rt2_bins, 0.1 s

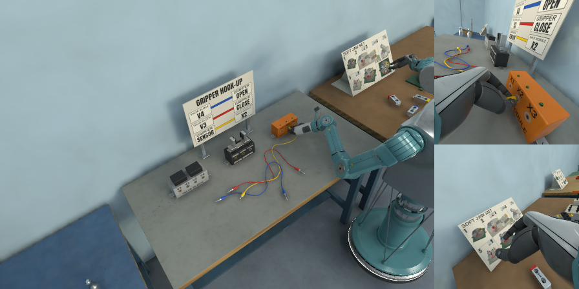R 521 -368 231, 74 35 -57, 43 -90 1, 15, tips 15 26 124, 15 68 125, 6 44 74. L 634 271 50, 81 -1 -59, -1 -100 0, 0, tips 18 -37 124, 16 -59 126, 7 -45 63. Base. Camera -304 1173 1301, 64 -29 -72, -53 -84 -14

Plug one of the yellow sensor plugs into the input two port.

0 128 128 128 128 128 128 215 128 128 128 128 128 128 128 128 128 128 128 128 128 128 128 251 128 129 128 128 127 128 128 128 128 128 128 128
